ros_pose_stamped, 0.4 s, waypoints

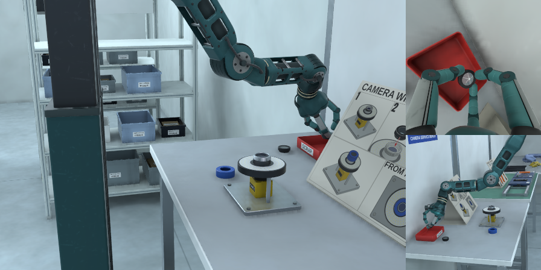R 611 219 77, 61 7 -79, 49 -82 31, 29, tips 0 -28 152, 10 6 146, -25 14 151. Base. Camera -17 -1088 481, 16 94 -29, 99 -17 0
pose: {position: {x: 0.6106, y: 0.2189, z: 0.0766}, orientation: {x: 0.899, y: 0.294, z: 0.317, w: 0.067}}
gripper: {position: 0.0295}
thumb: {thumb_x: 0.0000, thumb_y: -0.0284, thumb_z: 0.1520}
index: {index_x: 0.0105, index_y: 0.0061, index_z: 0.1462}
middle: {middle_x: -0.0247, middle_y: 0.0143, middle_z: 0.1513}
base: {forward: 0.0000, left: 0.0000, turn_left: 0.000}

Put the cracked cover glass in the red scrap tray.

pose: {position: {x: 0.6116, y: 0.2295, z: 0.0648}, orientation: {x: 0.898, y: 0.297, z: 0.319, w: 0.064}}
gripper: {position: 0.0145}
thumb: {thumb_x: 0.0000, thumb_y: -0.0161, thumb_z: 0.1472}
index: {index_x: 0.0102, index_y: 0.0060, index_z: 0.1458}
middle: {middle_x: -0.0101, middle_y: 0.0056, middle_z: 0.1452}
base: {forward: 0.0003, left: 0.0000, turn_left: 0.000}
